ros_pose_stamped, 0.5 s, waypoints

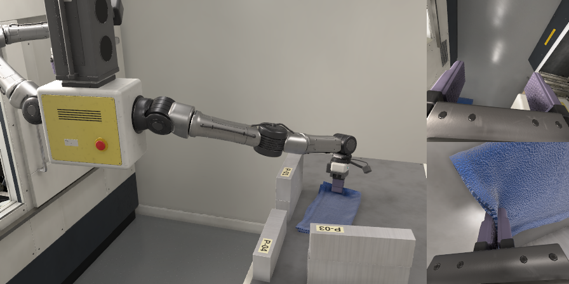R 259 -832 1287, -26 5 -96, -94 20 26, 5. L 368 316 1688, 0 0 -100, 0 -100 0, 94. Camera -1297 -765 2082, 90 24 -37, 25 -97 -3
right_pose: {position: {x: 0.2593, y: -0.8323, z: 1.2866}, orientation: {x: 0.624, y: -0.770, z: -0.103, w: 0.084}}
right_gripper: {position: 0.0050}
left_pose: {position: {x: 0.3678, y: 0.3160, z: 1.6876}, orientation: {x: -1.000, y: 0.000, z: 0.000, w: 0.000}}
left_gripper: {position: 0.0940}

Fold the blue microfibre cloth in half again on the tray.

right_pose: {position: {x: 0.2600, y: -0.8322, z: 1.2864}, orientation: {x: 0.624, y: -0.770, z: -0.104, w: 0.085}}
right_gripper: {position: 0.0420}
left_pose: {position: {x: 0.3678, y: 0.3159, z: 1.6869}, orientation: {x: -1.000, y: -0.001, z: 0.000, w: 0.000}}
